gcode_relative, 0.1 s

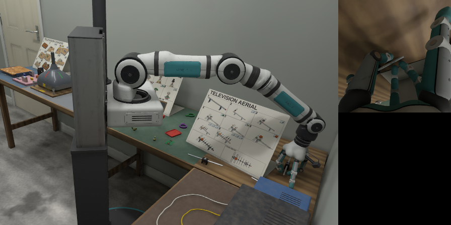R 719 -152 26, -13 12 -98, -73 66 18, 22, tips 0 -19 147, 110 -35 132, 11 15 146, -11 15 146, -111 -36 131. Base. Camera -28 -948 676, 23 89 -40, 97 -22 7

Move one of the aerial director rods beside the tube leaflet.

G91 G1 X0.0 Y0.0 Z0.0 A0.0 B0.0 C0.0 S13.4
M100 (thumb) 0.0 1.0 0.0
M100 (middle) -1.0 -1.0 0.0
M100 (ring) 1.0 -1.0 0.0
